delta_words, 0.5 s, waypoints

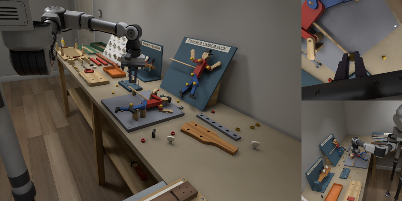R -70 323 911, 0 100 1, -100 0 -5, 13. Base. Camera 440, 2 43 90, 100 -5 0

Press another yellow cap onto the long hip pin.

R right 61 down 10 near 115 tipaway 0 close 13 B500500500
